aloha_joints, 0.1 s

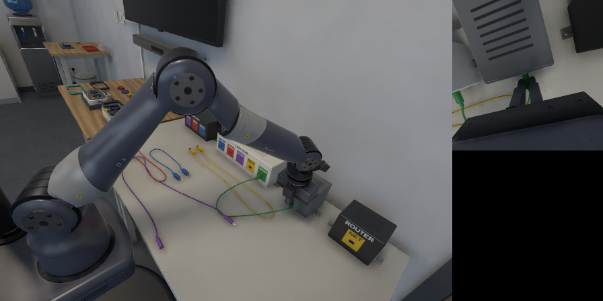R joints 27 51 64 8 52 -30, 611 -252 48, 25 0 -97, -2 -100 0, 12. Torso joints 389. Base. Camera 95 -448 550, 58 60 -55, 76 -65 10
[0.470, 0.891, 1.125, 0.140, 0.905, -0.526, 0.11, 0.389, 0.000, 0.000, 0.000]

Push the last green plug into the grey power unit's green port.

[0.466, 0.901, 1.104, 0.149, 0.904, -0.528, 0.00, 0.389, 0.000, 0.000, 0.000]
